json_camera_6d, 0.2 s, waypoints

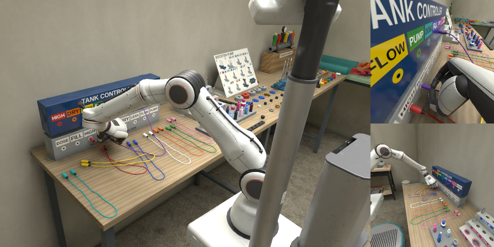R -368 75 1345, -42 59 70, 69 -30 66, 0, tips 23 55 154, 26 77 157, 9 63 89, -14 60 80, -31 59 72. Base. Camera 746, 6 -88 -46
{"arm": {"position": [-0.368, 0.075, 1.345], "rotation": [-0.598, -0.753, 0.276, 0.686, -0.301, 0.663], "gripper": 0.000, "thumb": [0.023, 0.055, 0.154], "index": [0.026, 0.077, 0.157], "middle": [0.009, 0.063, 0.089], "ring": [-0.014, 0.060, 0.080], "little": [-0.031, 0.059, 0.072]}, "base": [0.000, 0.000, 0.000]}

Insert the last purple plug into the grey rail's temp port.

{"arm": {"position": [-0.376, 0.070, 1.348], "rotation": [-0.600, -0.754, 0.268, 0.680, -0.304, 0.667], "gripper": 0.000, "thumb": [0.028, 0.079, 0.141], "index": [0.031, 0.054, 0.142], "middle": [0.009, 0.063, 0.089], "ring": [-0.015, 0.061, 0.080], "little": [-0.031, 0.059, 0.072]}, "base": [0.000, 0.000, 0.000]}
